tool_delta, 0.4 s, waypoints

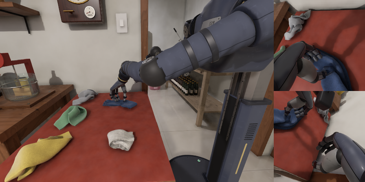R 16 242 871, -1 98 18, -100 0 -2, 32, tips 15 24 124, 21 71 125, 4 70 126, -12 71 121, -28 73 110. L -108 323 731, 13 99 -8, 83 -15 -53, 36, tips 14 -21 124, 21 -72 125, 4 -72 125, -12 -72 122, -28 -75 109. Base. Camera 1161, -1 35 94, 100 3 0

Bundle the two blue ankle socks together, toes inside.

R500500500500500500501t501500500m500500500l500500500 L497496455517500500501t500500500i500500500m500500500r500500500l500501500
